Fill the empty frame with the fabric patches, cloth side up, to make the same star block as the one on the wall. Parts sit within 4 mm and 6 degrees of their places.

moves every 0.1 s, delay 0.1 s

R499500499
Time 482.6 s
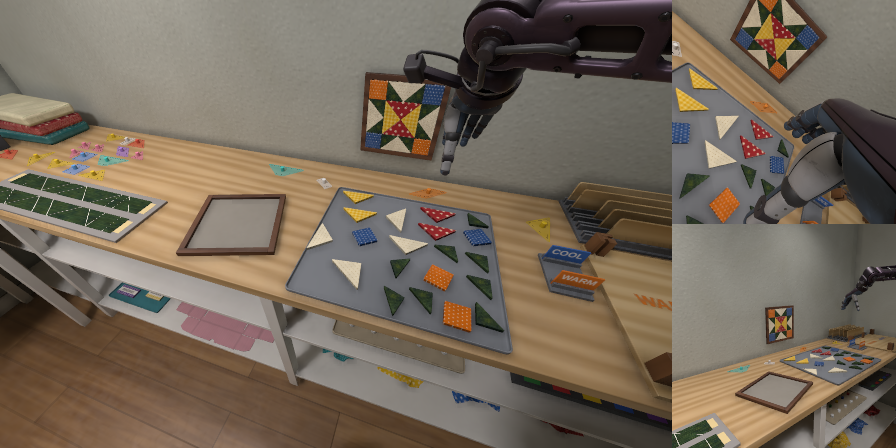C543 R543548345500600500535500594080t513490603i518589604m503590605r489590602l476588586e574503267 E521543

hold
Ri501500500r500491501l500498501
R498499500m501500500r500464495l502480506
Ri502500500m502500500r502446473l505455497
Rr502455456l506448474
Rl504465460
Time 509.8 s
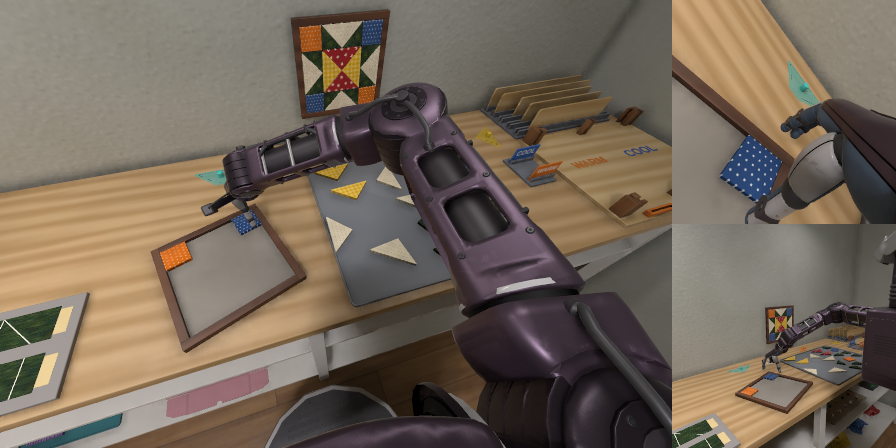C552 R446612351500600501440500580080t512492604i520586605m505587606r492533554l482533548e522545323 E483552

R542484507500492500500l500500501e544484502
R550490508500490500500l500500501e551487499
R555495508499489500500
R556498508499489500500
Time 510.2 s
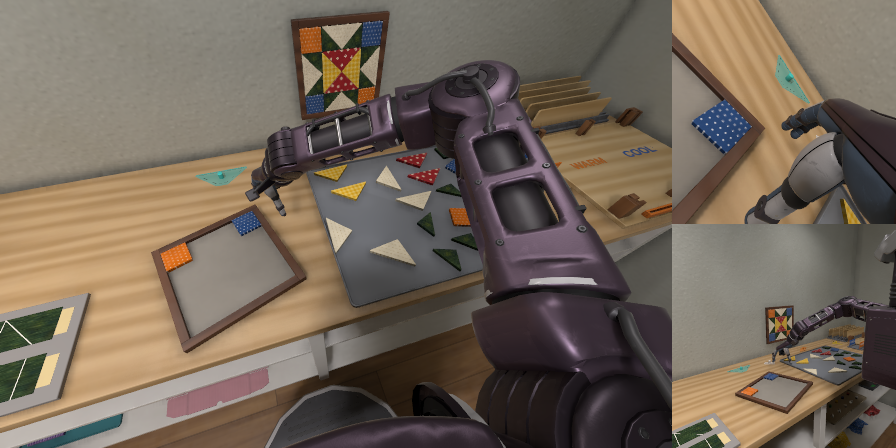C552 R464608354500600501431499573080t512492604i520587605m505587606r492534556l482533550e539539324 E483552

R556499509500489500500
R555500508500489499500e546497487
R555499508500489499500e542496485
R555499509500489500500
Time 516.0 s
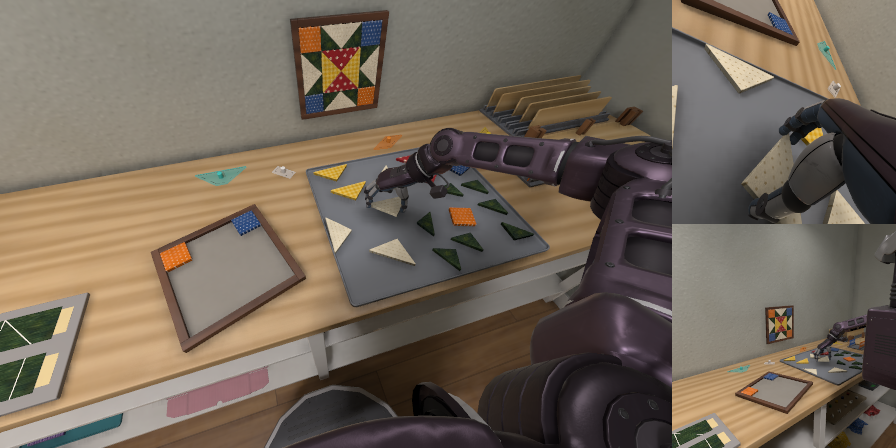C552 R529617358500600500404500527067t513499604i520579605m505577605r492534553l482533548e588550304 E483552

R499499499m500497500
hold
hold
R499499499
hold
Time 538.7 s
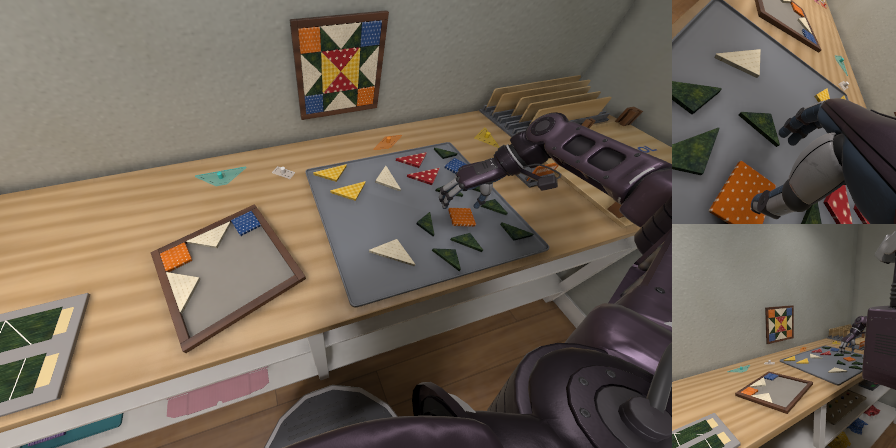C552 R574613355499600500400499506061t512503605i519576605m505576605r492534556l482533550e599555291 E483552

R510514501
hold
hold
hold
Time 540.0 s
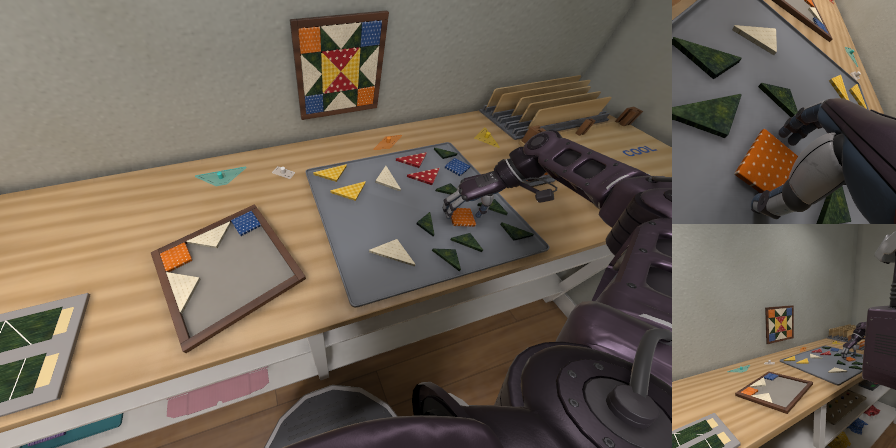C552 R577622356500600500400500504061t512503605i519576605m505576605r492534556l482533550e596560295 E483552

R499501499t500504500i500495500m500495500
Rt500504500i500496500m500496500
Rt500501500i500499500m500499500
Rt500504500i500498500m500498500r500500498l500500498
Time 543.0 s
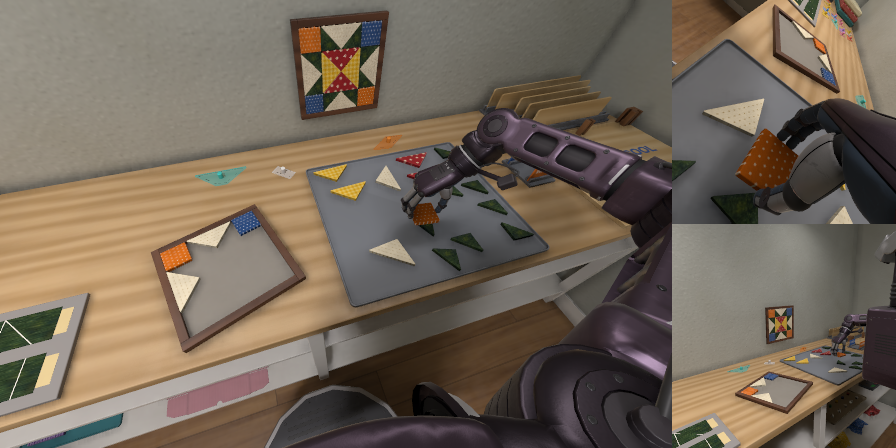C552 R544607344501600500401501485051t512507605i520570605m505571606r492535551l482534547e598554293 E483552

R446500481500491501500
R446500480500491501500
R446499480500490500500
R445499480500490500500
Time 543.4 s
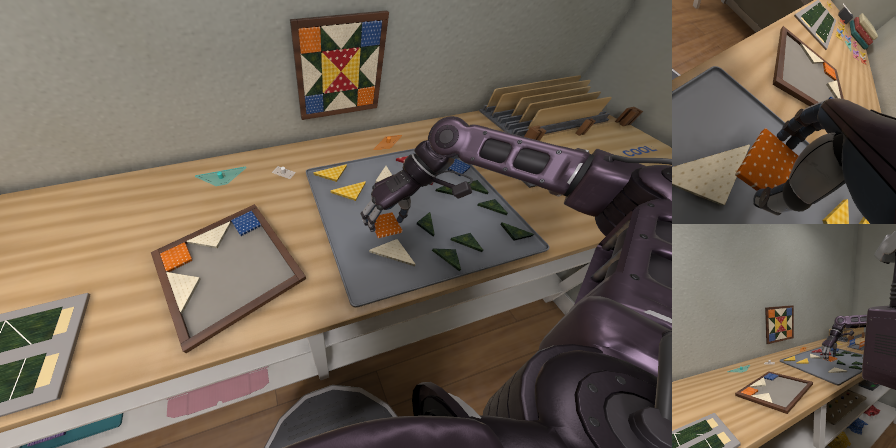C552 R522607336500600500404500472051t512507605i520570605m505571606r492535551l482534547e592556300 E483552

R445499481500491500500e471503525
R446500481500491501500e469502524
R446500480500491501500e463503525
R446500480500491500500e462504523
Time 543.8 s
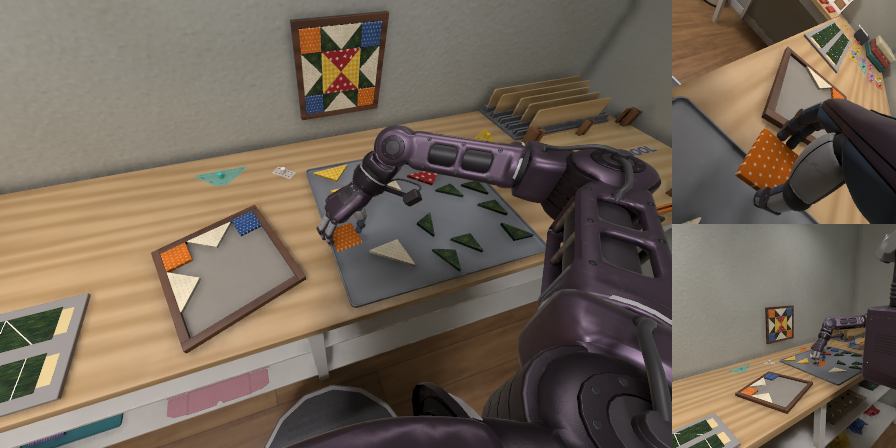C552 R500607329500600500409500459051t512507605i520570605m505571606r492535551l482534547e581557310 E483552

R446502480500491500500e457505522
R447506481500491500500e456506519
R451510482500492501500e457508515
R457514484500493501500t501505500m500498499e460509511
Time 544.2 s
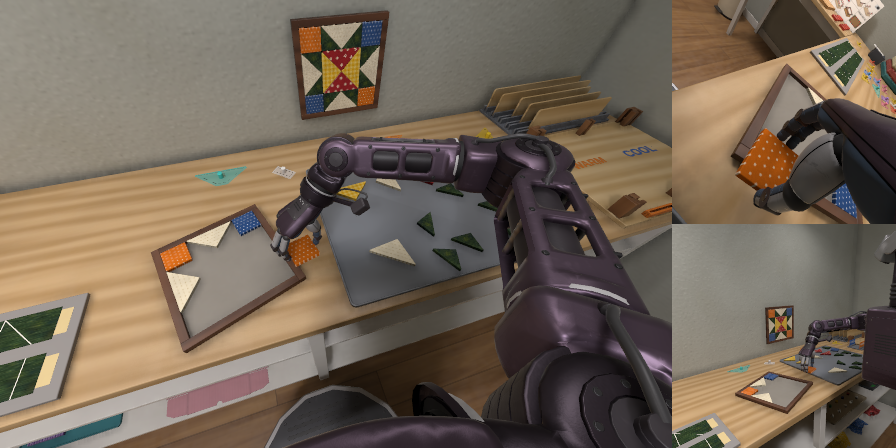C552 R479609321501600500415500448051t512507605i520570605m505571606r492535551l482534547e563559319 E483552

R469518488500494500500
R480518492
R490512496
R496505497500499501500
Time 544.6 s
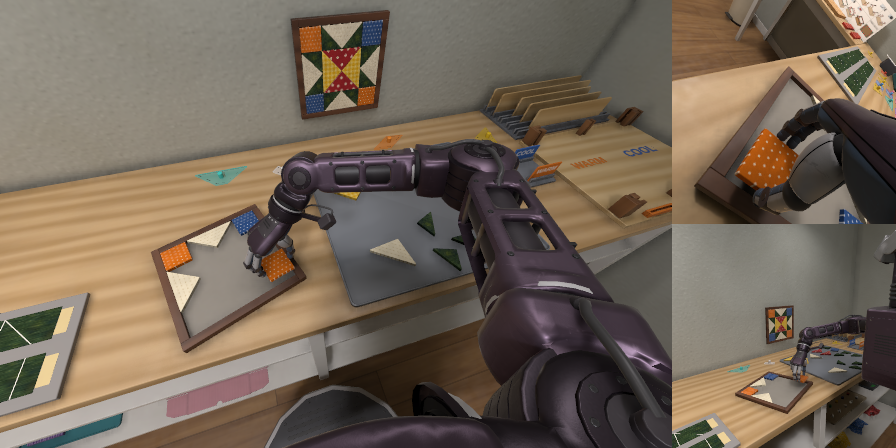C552 R468615317501600500418500442051t513507605i520570605m505571605r492535551l482534547e550563322 E483552

hold
hold
hold
R500504499
R501509499501500500500
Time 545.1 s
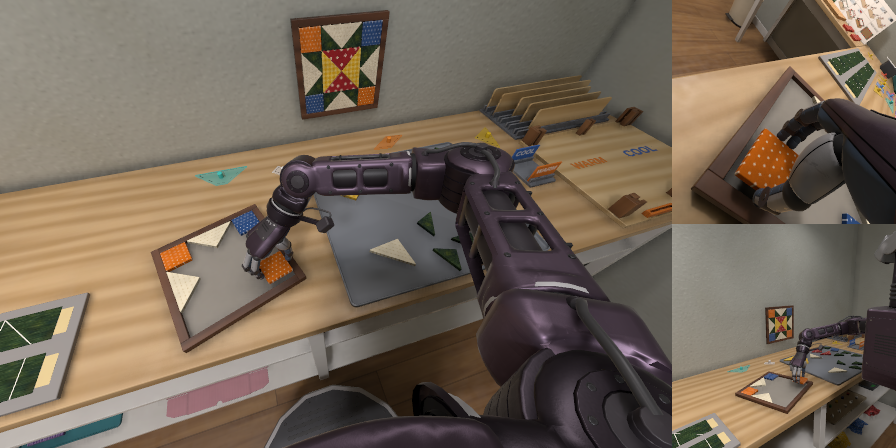C552 R467616317500600500419500441051t513507605i520570605m505571605r492535551l482534547e549564322 E483552

R501511499
R500508499
R500504499
R501501499t500504500i500498500
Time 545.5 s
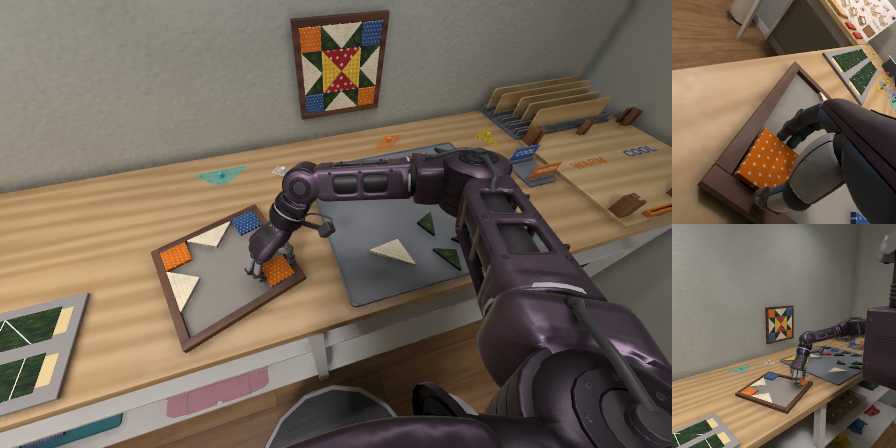C552 R467620317500600500419500441051t513507605i520570605m505571605r492535551l482534547e549566322 E483552

Rt500501500i500499500m500499500
R500499499t500499500i500501500m500501500
Rt500497500i500503500m500503500
hold
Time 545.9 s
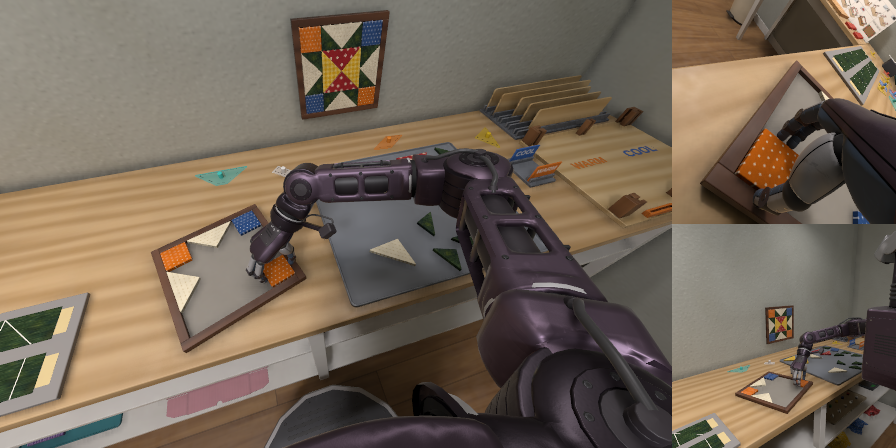C552 R468620317500600500419500441052t513506605i520571605m505571605r492535551l482534547e550566322 E483552

hold
Ri500502500m500502500r500500502l500500501
Rr500499502l500499502
Rr500499503
Rl500499502
R499496499i500501500m500501500r500500502
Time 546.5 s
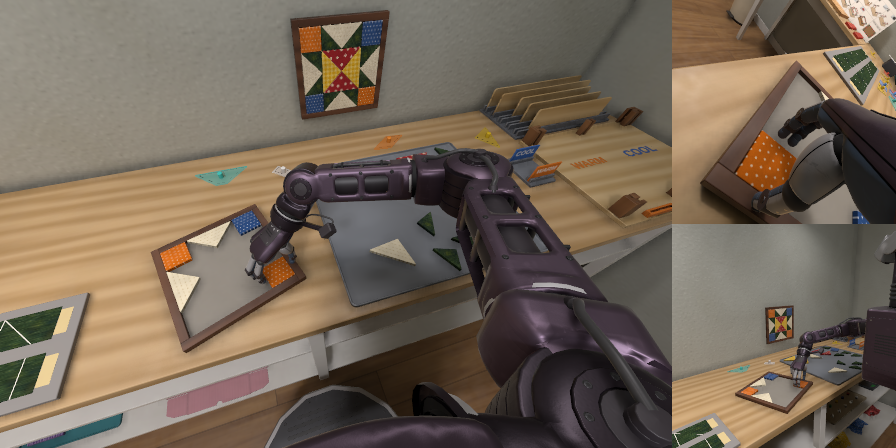C552 R468620317500600500419500441058t513504605i520575605m505575605r492534554l482533548e550566322 E483552

R499490499l500500501
R503483500500501499500
R510477501500502499500
R520476503500503500500
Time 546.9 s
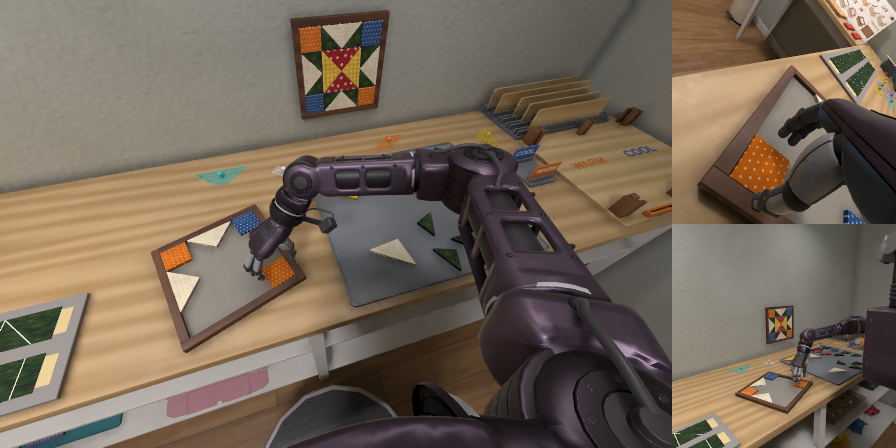C552 R469615317500600500418500442059t513504605i520575605m505575605r492534555l482533550e550564322 E483552

R532479506500505500500e534486493
R543485508500507500500e542487488
R550490510500508500500
R554495510500509500500
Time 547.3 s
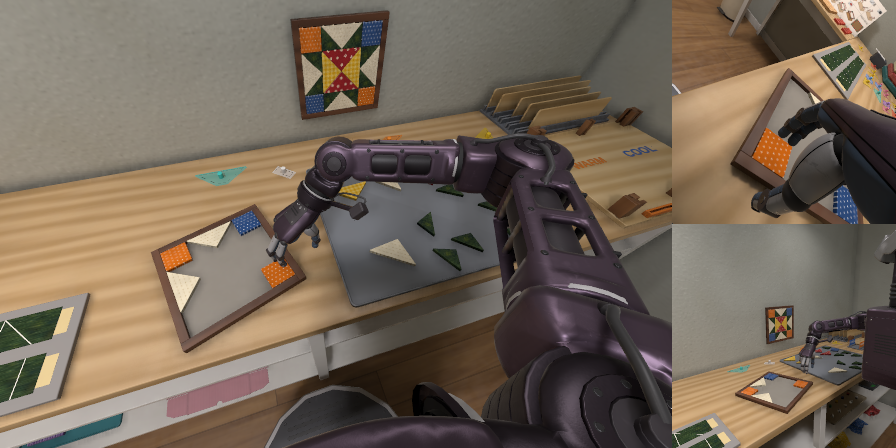C552 R483608320500600501414500449059t513504605i520575605m505575605r492534555l482533550e563559319 E483552

R556498511500509499500
R556499511500509499500
R556500511500509500500
R556500512500509500500
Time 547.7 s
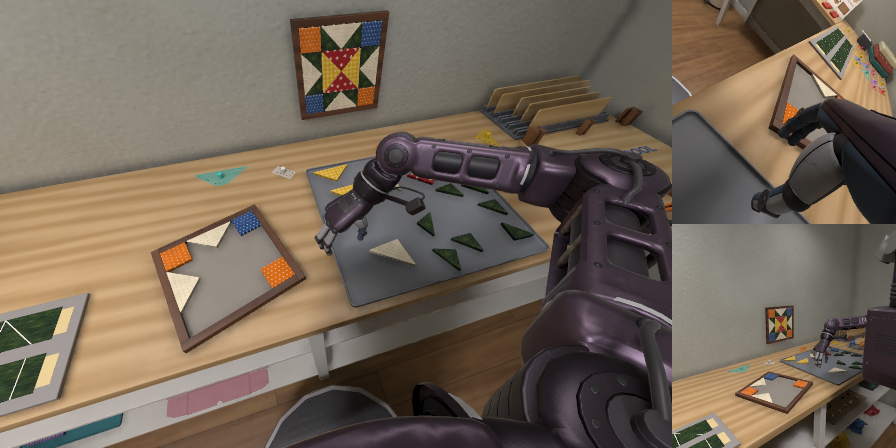C552 R506607325500600501408500460059t513504605i520575605m505575605r492534555l482533550e582557309 E483552

R556500512499509499500e533490468
R556499512500509499500
R556499512500509499500
R556500511500509499500
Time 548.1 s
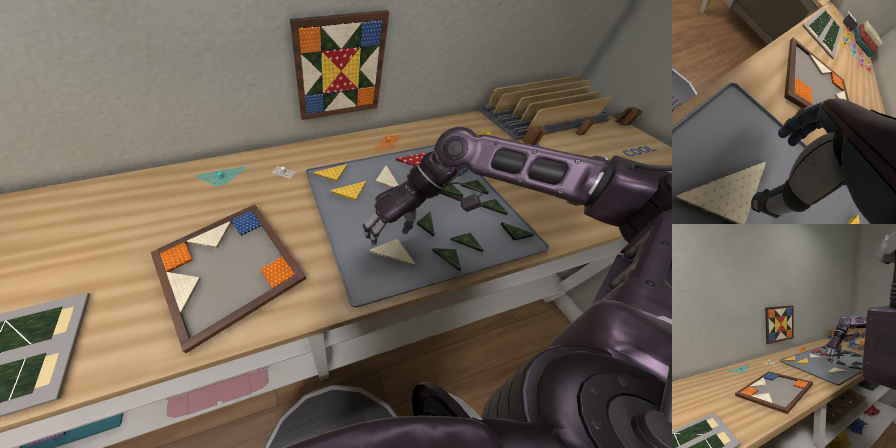C552 R529607330500600501404500472059t513504605i520575605m505575605r492534555l482533550e596554295 E483552

R556500511500509500500
R556502512500509500500
R555505512500509499500
R552510511500509499500
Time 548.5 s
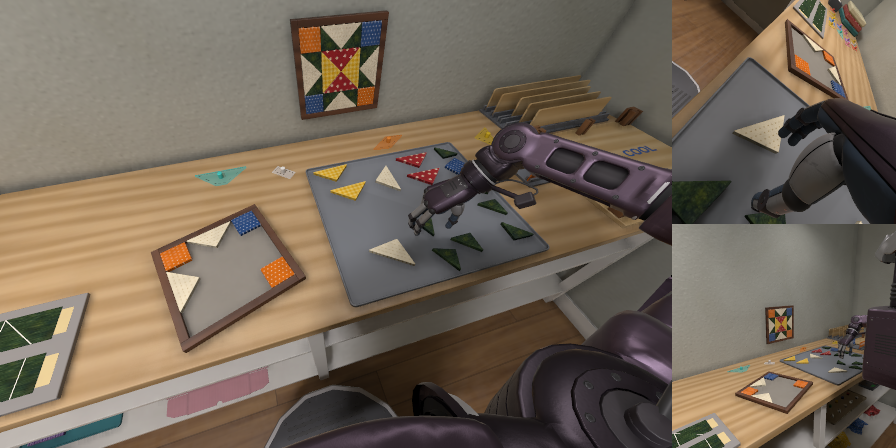C552 R552608335499600500401499485059t513504605i520575605m505575605r492534555l482533550e604553284 E483552

R547514510500508499500
R538518508500506499500
R526520505500504499500
R515517503
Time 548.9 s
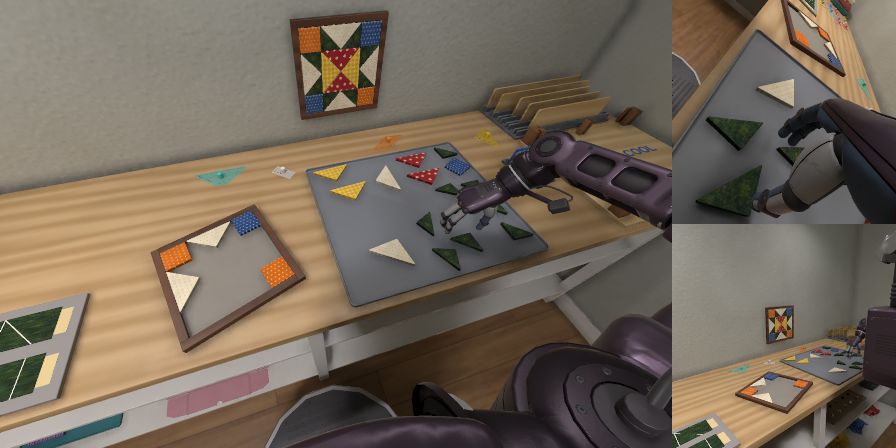C552 R570614339500600500400500495059t513504605i520575605m505575605r492534555l482533550e605553281 E483552

R506509501
hold
R498500500500501500500
hold
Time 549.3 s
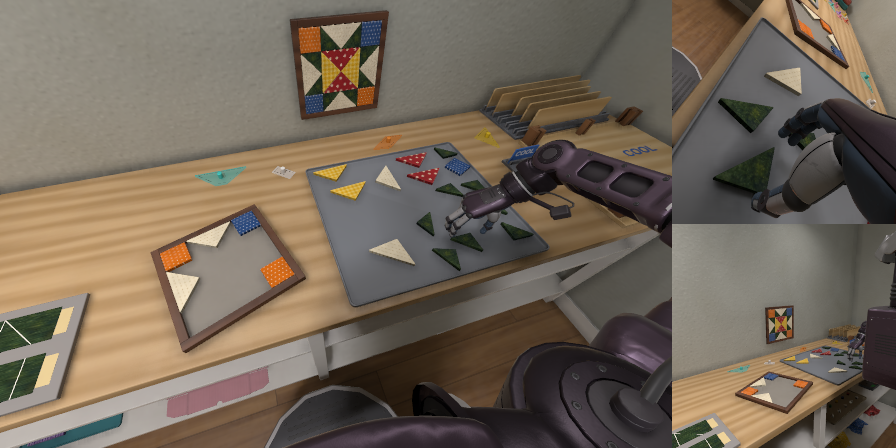C552 R573617340500600500400500496059t513504605i520575605m505575605r492534555l482533550e605553281 E483552

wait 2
R499499499
R499502499
R500507499501499500500
R499510499
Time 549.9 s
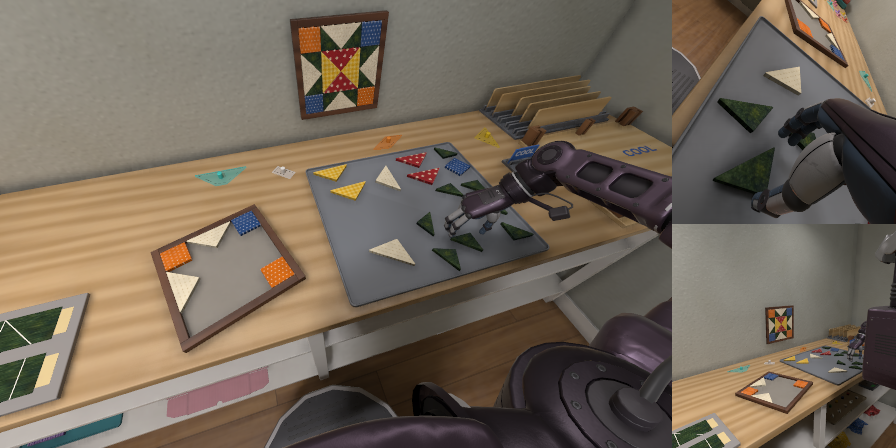C552 R573618340500600500400500497059t513504605i520575605m505575605r492534555l482533550e605554281 E483552

R499510499
R499508499
R500506499
Rt500510500i500489500m500490500
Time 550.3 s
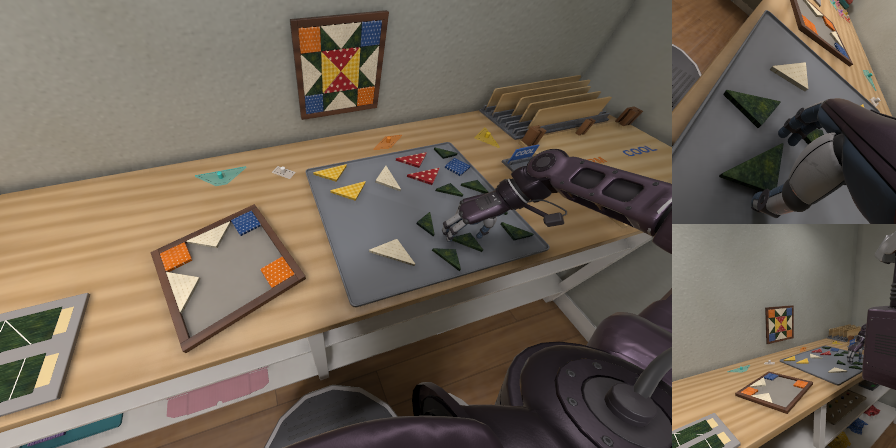C552 R573622339500600501400500496059t513504605i520575605m505575605r492534555l482533550e605554282 E483552

R499501500t500503500i500498500m500498500
Rt500503500i500497500m500496500
Rt500503500i500496500m500495500
R499500499i500495500m500495500
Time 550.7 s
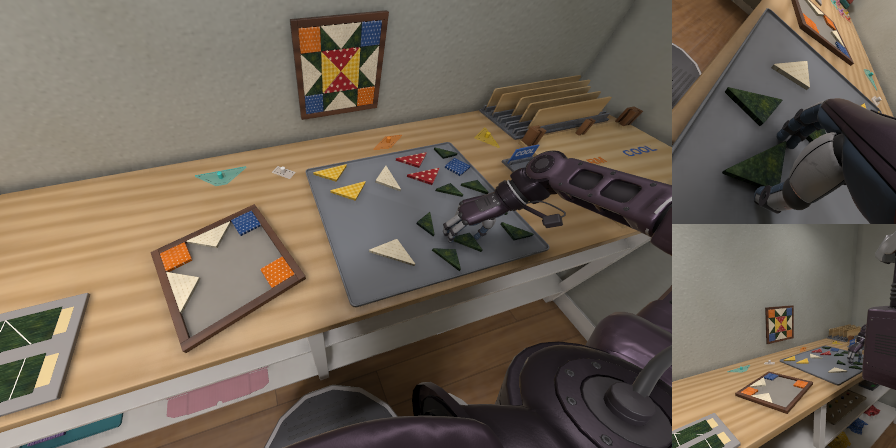C552 R573623340500600501400500496050t513508605i520571605m505571605r492534555l482533550e604555282 E483552

Rm500495500
R499493499t500500499i500500499m501500500
R499483499t500502500i500499500r500500499
R499480499t500503500i500498500m500499500l501501499
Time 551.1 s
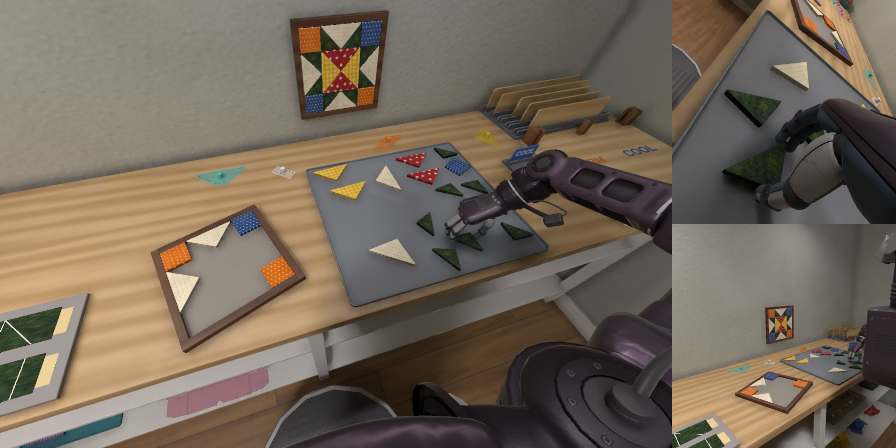C552 R573621339500600501400500496044t513510604i520567605m505567605r492534555l482533550e605555282 E483552

Rr500500498l501501498
R499496500
Rt500503500m500498500l500500499
hold
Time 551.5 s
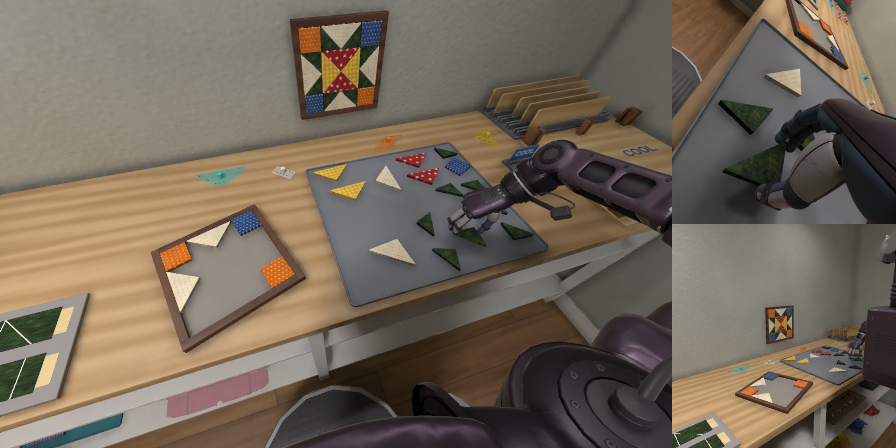C552 R573617339500600501400500496043t513511605i520567605m505566605r492534553l482534548e605553281 E483552

hold
hold
R492489500500502500500
R483479500500504500500
R471477500500507500500
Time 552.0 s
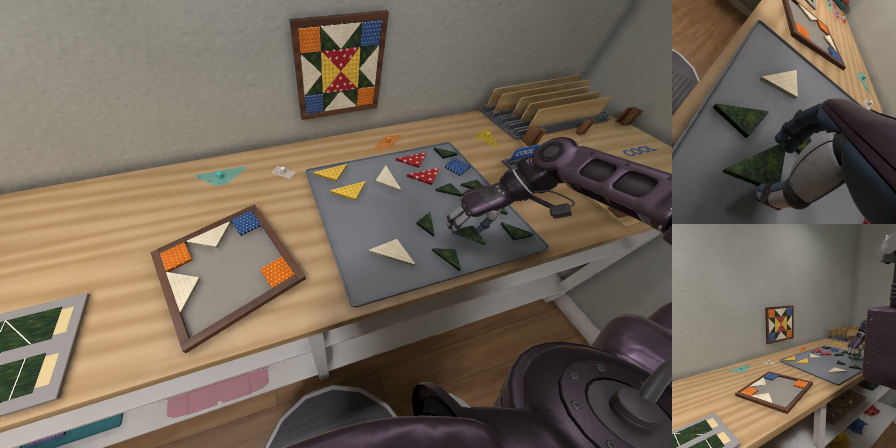C552 R571614340500600501400500498043t513511605i520567605m505565605r492534553l482533548e605553280 E483552

R460481500500510500500
R450487501500513500500
R443492502500515500500
R439496502500515500500
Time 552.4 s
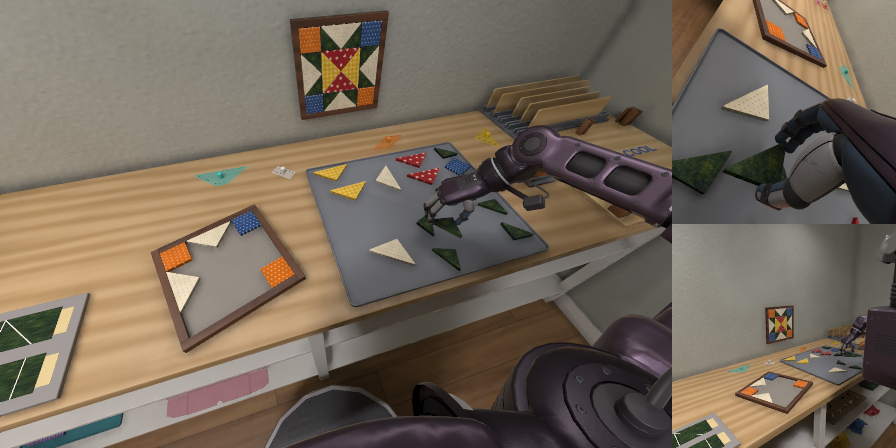C552 R554608340501600501401501513043t513511605i520567605m505565605r492534553l482533548e606552280 E483552

R438498502500515501500e489502522
R439500501500516501500
R439499501500516501500
R439500501500516501500
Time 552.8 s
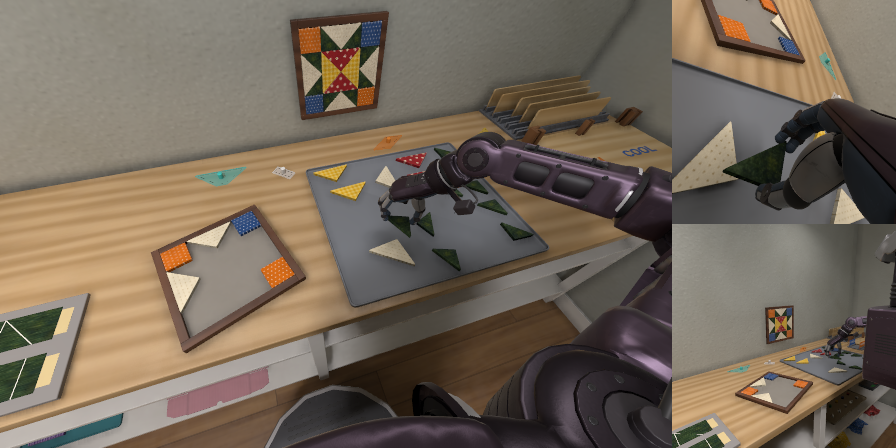C552 R530607341501600500406501534042t513511605i520567605m505565605r492534553l482533548e601553289 E483552

R439499501500516500500
R440500501500516500500e464506537
R439500501500516501500e459505537
R439500501500516501500
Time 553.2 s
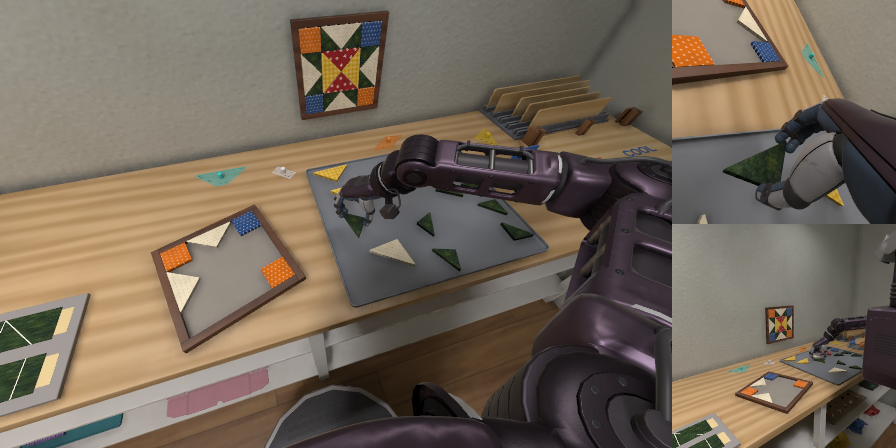C552 R505607341501600500415501553042t513511605i520567605m505565605r492534553l482533548e589556303 E483552

R439499501500516500500
R440499501500516500500
R439499502501516500500
R439500501501516500500
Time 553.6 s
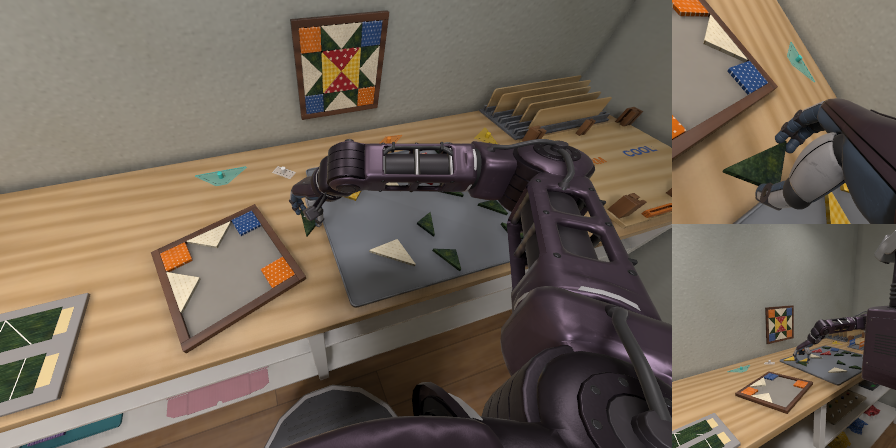C552 R481607342501600499429501570042t513511605i520567605m505565605r492534553l482533548e568559317 E483552

R440500500501516501500e434500515
R440503500500516501500e433486511
R441506501500515500500t501503500i499497500r500500499e432477506
R446510501501514500500e432479499
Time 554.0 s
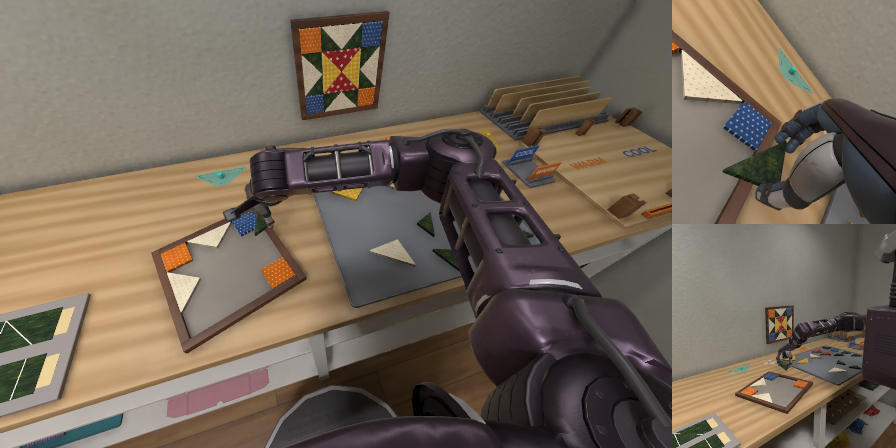C552 R456608343500600499446501584042t513511605i520567605m505565605r492534553l482533548e541559324 E483552

R454512501501512500500e441489493
R466516500501509500500e456501491
R478519499500506500500e470511492
R489513499500503501500e487510496
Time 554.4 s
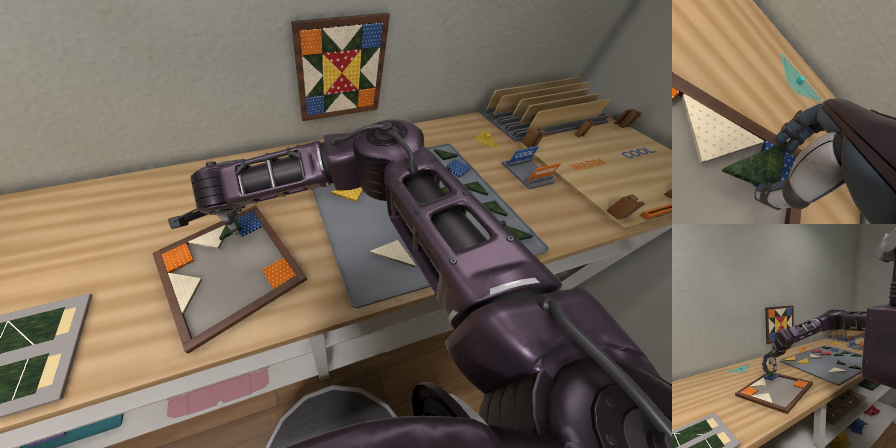C552 R440615343501600500460500592042t514511605i520566606m505565605r492534552l482533548e517555322 E483552

Re496504499
R500500499
hold
hold
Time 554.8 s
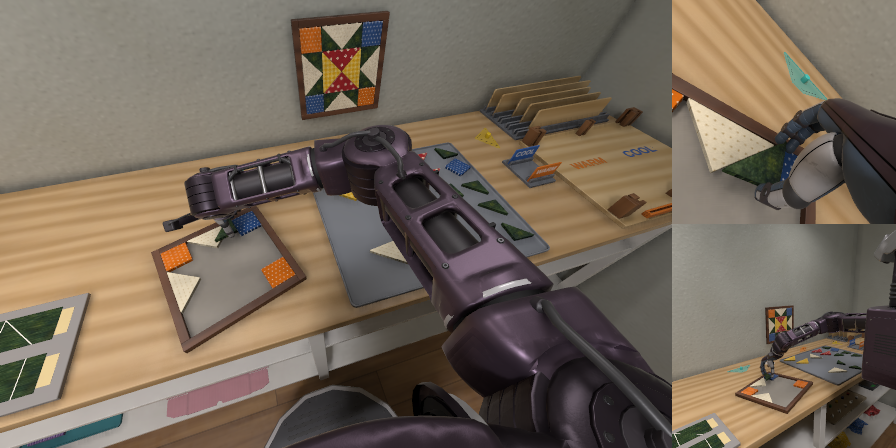C552 R438616343500600500462500592042t514511605i520566606m505565605r492534552l482533548e514556321 E483552

hold
hold
R500500499
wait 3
R501505499
R501509499501499500500
R500510499t499503500i500498500
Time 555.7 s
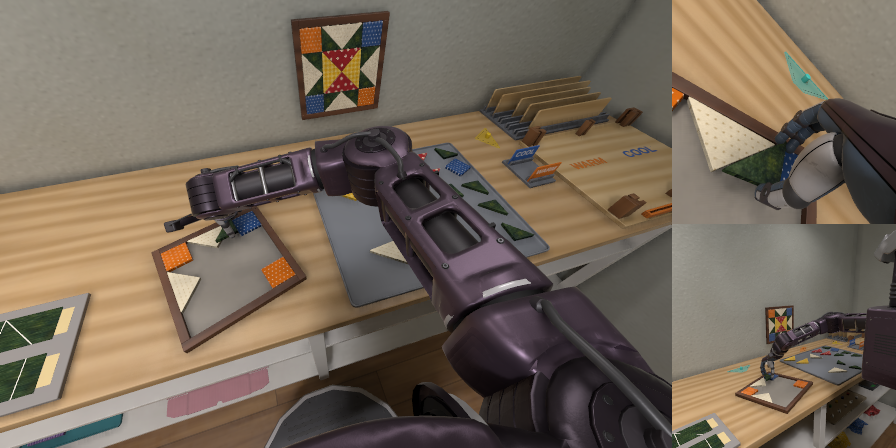C552 R438617343500600500461500592042t514511605i520566606m505565605r492534552l482533548e514557321 E483552

R500507499
Rt500501500i500499500
Rt501499500i500501500m500501500
Rt501496500i500503500m500504500
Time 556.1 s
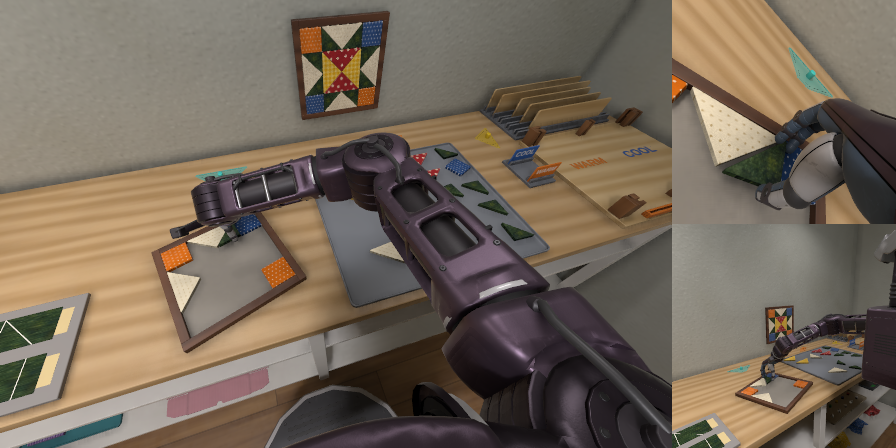C552 R438621343500600501461500592042t513511605i520567606m505565605r492534552l482533548e514559321 E483552

Rt500495500i500505500m500505500
Rt500497500
Rm500504500r500500501l500500501
Rr500500502
